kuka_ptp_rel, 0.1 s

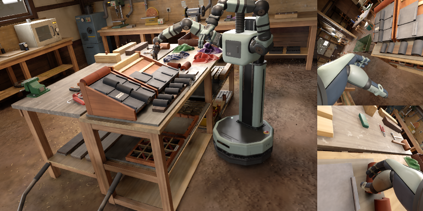R joints 130 14 -52 79 -8 -42 80, 443 -613 901, 16 10 -98, -38 -91 -16, 24, tips 13 21 104, 17 58 105, 4 58 105, -10 58 102. L joints 158 15 54 82 67 -33 -26, 519 117 1147, 0 0 -100, -100 0 0, 81, tips 13 10 103, 18 -89 104, 3 -89 105, -11 -90 102. Torso joints 609. Base. Camera 1564 1206 1516, -46 -77 -44, -81 57 -14

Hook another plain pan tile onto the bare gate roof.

R: PTP_REL {A1 -0.29, A2 0.80, A3 1.76, A4 -1.96, A5 2.33, A6 -3.39, A7 4.71}
R: GRIP(24.0)
